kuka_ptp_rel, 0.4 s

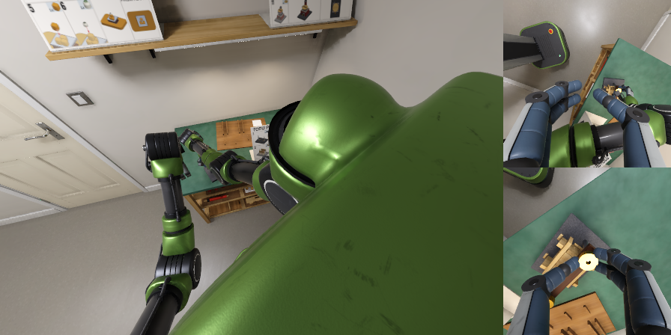R joints 11 39 40 -23 -107 -39, 618 -359 961, 7 2 -100, 89 46 7, 18, tips 0 -18 144, 12 17 146, -12 17 146. L joints -47 32 100 -17 -95 -160, 499 -176 1243, -1 0 -100, 94 -33 -1, 16, tips 0 17 146, 12 -16 146, -12 -16 147. Torso joints 822. Base. Head -54 57. Camera 76 -60 1814, 32 -43 -84, -81 -59 0

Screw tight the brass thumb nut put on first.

R: PTP_REL {A1 2.99, A2 3.31, A3 -6.31, A4 19.82, A5 -1.26, A6 33.78}
R: GRIP(2.7)
L: GRIP(17.1)
